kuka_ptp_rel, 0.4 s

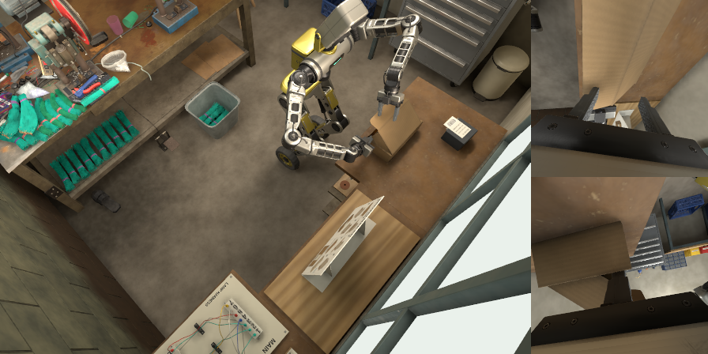R joints 73 58 -87 92 -32 53 -85, 464 -128 86, 2 91 -42, -100 2 0, 0. L joints 118 18 -103 97 -79 59 -12, 471 -49 209, 33 -35 -88, 94 5 34, 70. Torso joints 330. Base. Camera 774 -1133 1697, -32 28 -91, 73 68 -5

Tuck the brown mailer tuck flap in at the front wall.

L: PTP_REL {A1 -3.62, A2 -0.88, A3 -2.60, A4 -1.09, A5 -3.88, A6 -3.10, A7 0.25}
L: GRIP(70.4)
